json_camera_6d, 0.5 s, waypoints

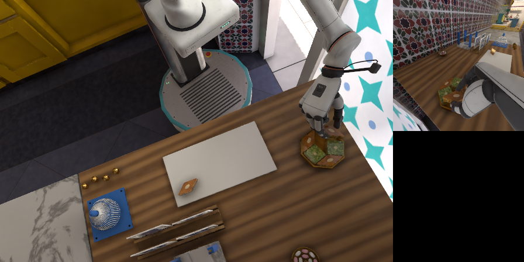R 466 -5 909, 49 65 58, -77 63 -6, 16, tips 21 39 176, 22 91 178, 9 62 98, -14 58 87, -30 57 79. Base. Camera 1011, -18 -32 -93
{"arm": {"position": [0.466, -0.005, 0.909], "rotation": [0.408, 0.415, -0.813, -0.770, 0.635, -0.062], "gripper": 0.016, "thumb": [0.021, 0.039, 0.176], "index": [0.022, 0.091, 0.178], "middle": [0.009, 0.062, 0.098], "ring": [-0.014, 0.058, 0.087], "little": [-0.030, 0.057, 0.079]}, "base": [0.000, 0.000, 0.000]}

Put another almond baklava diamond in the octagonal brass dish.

{"arm": {"position": [0.467, -0.003, 0.914], "rotation": [0.406, 0.411, -0.816, -0.765, 0.641, -0.057], "gripper": 0.001, "thumb": [0.021, 0.043, 0.176], "index": [0.022, 0.088, 0.178], "middle": [0.009, 0.062, 0.098], "ring": [-0.015, 0.058, 0.087], "little": [-0.030, 0.057, 0.078]}, "base": [0.000, 0.000, 0.000]}
